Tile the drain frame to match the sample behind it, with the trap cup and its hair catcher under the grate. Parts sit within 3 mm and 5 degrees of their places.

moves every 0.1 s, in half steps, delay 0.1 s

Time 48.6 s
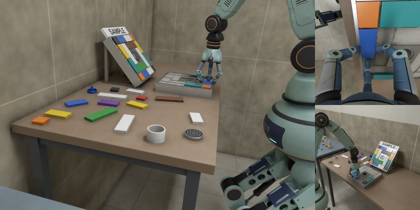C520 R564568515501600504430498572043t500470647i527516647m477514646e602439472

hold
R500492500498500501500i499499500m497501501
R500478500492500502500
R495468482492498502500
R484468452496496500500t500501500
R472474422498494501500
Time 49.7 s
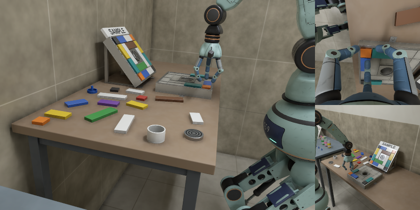C520 R554560484500600501423499564045t500469646i527515647m474515647e610435459

R460502386497486499500
R459502384498486501500
R459504384498486501500
R460508386498488501500
R463518397496490502500
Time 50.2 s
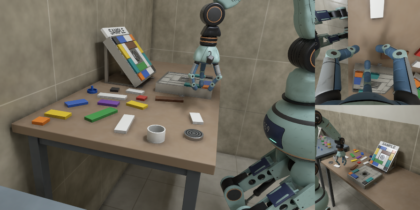C520 R543561453500600502416499554045t500469646i527515647m474515647e604437454

R470532414496492500500
R480538443497494499500
R489538470
R496526488
R499512498
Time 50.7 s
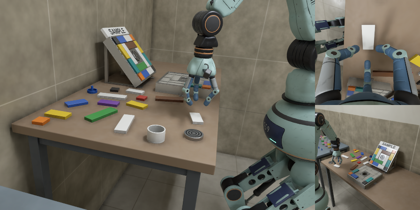C520 R538568436501600501413500549045t500469646i527515647m474515647e595442450

hold
hold
hold
R501526502t500496501i504502500m496502500
R499548503
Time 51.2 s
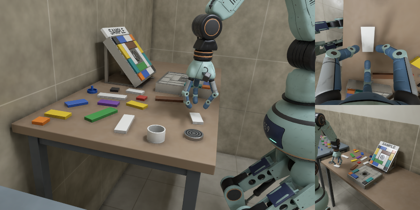C520 R537570436500600500413500549045t500469646i527515647m474515647e594442449

R498550501500502500500t500496500
R500538500
R500520500
R500506500
hold
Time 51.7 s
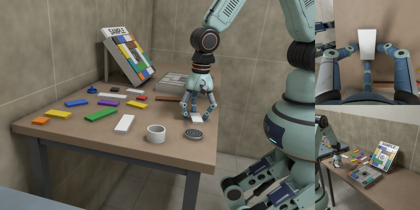C520 R537580436500600500413500550053t500465646i530517646m470517647e587447448

R500504500500500500500m500501500
Ri500501500
Rt500506500i495498500m505498500
Rt500512500i490495500m510495500
Rt500512500
R503502501t500512500i490494500m510494500
Rt500501500i499499500m507496500
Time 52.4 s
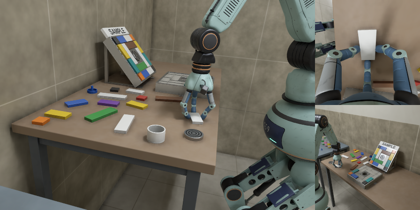C520 R537580436500600500413500550040t500473647i525515647m477514647e587447448

Rt500507497i491494496m507496497
Rt500513494i483489492m514492492
Rt500518492i477486488m518489489
R500500500
R500488500
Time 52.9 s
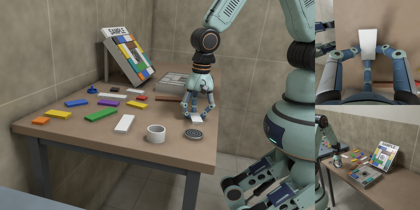C520 R537580436500600500413500550035t500475647i525515646m480512646e587447448

R501470502t500514494i482487491m514493493
R504444512500502500500t500511495i485489493m510495495
R508428525500504500500
R518430554500506500500t500513494i483487492m513494494
R528442582500506500500t500515494i481486491m515493493
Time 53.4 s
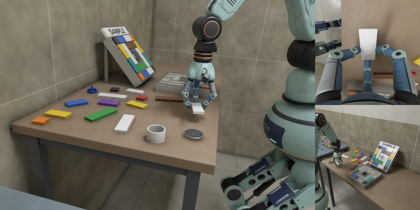C520 R539567440500600500414500551035t500475646i524515646m480511645e599440452

R534462602500508500500t500517493i479485489m517492492
R536484610502510499500
R537496612502510499500
R538500613502510499500
R538500613502510499500
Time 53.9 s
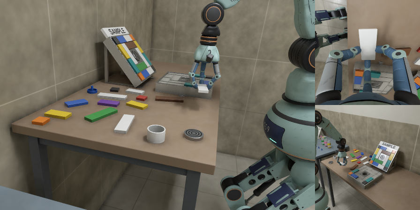C520 R547560466499600499418500558035t500475646i524515646m480512645e608436457

R538500613502510499500
R538500613502510499500
R538502613502510499500i480484489
R538502613502510499500
R537502616504510498500
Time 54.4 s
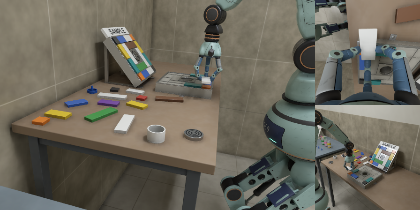C520 R558560500499600499425500566035t500475646i525515646m481512645e608436465

R538502613504508498500
R537504612502508499500
R533508600502506499500
R527512583502504499500
R517518556
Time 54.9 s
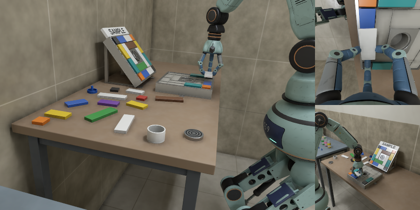C520 R567561526499600499429500571035t500475646i525514646m481512645e605439475

R510520533502502499500
R505512513
R502504504
Rt501516493i480484489m515492493
hold
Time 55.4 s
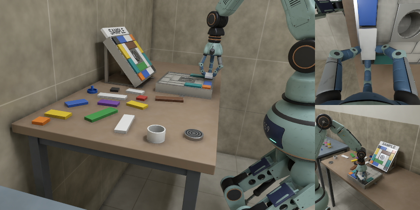C520 R569564535500600500430500572035t500475646i525514646m481512645e603442481

hold
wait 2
R501502497512502496500
R500508496520504494500t501517493m514493494
R500514496513504495500
R499518498505502497500
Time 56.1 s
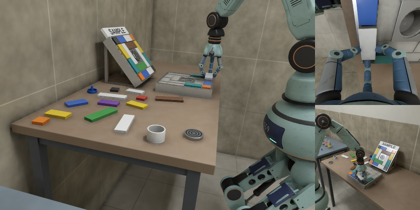C520 R569565534502600507431496573035t500475646i525514646m481512645e603441479

R500512500
hold
hold
hold
hold
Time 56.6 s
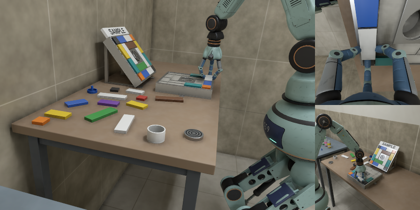C520 R569568534503599510432495573035t500475646i525514646m481512645e601442480

Rt501509497i489492496m507496498
R500500500t500499500i499500500m501500500
Rt500498500i502501500m498501500
Rt500496500i503502500m497502500
hold
Ri502501500
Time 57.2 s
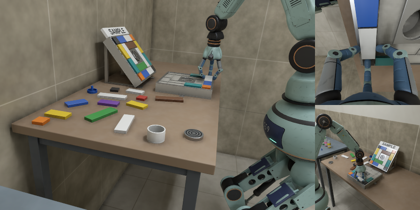C520 R569568534503599510432495573041t500471647i528516647m478513646e601442480

Rt500498500i499499500m496502500
hold
R500492500495500503500m496502501
R500478500485500505500
R492470484483500506500
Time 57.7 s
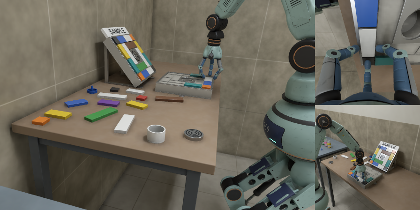C520 R569566534502600506432497573046t500469647i527516647m474516646e602441480

R476470454490502503500m499500500
R463478422
R452488401500504500500
R448496389
R447498388498504501500
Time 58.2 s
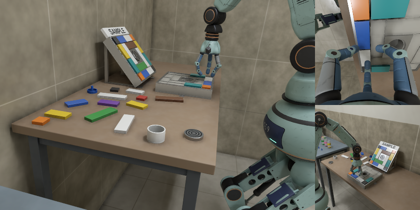C520 R559560513500600501434499575046t500469647i527515647m473516647e605438469

R447500388498506501500
R446500389498506501500
R446500389498506501500
R446500389498506501500
R446502389498506501500
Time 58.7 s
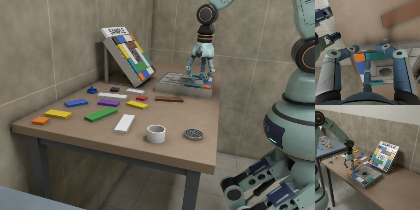C520 R545560482500600501438499578046t500469647i527515647m473516647e604437461

R445502387498506501500
R446500389498508501500
R446500390496508502500
R446502389496506502500
R445502387498506501500
